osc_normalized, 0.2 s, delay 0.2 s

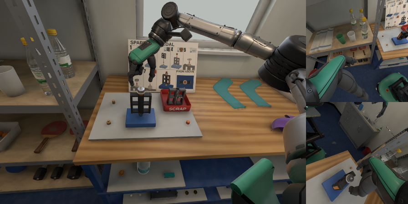R 518 -210 1058, 3 0 -100, -3 100 0, 38, tips 15 10 125, 15 83 125, 6 44 74, -9 40 66, -21 39 59. L 402 346 1208, -31 -28 -91, -95 13 29, 96, tips 15 12 123, 21 -106 124, 4 -106 125, -13 -107 122, -28 -104 102. Base. Head -28 32. Camera 143 -42 1290, 67 -40 -63, -47 -88 7

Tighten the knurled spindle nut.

[-0.013, -0.002, -0.002, 0.028, -0.340, 0.005, 0.20, 0.000, 0.000, 0.000, 0.000, 0.000, 0.000, 0.000, 0.000, 0.000, 0.000, 0.000, 0.000, 0.000, 0.000, 0.000, 0.000, 0.000, 0.000, 0.000, 0.000, 0.000, -1.00, 0.000, 0.000, 0.000, 0.000, 0.000, 0.000, 0.000, 0.000, 0.000, 0.000, 0.000, 0.000, 0.000, 0.000, 0.000, 0.000, 0.000, 0.000, 0.000, 0.000]
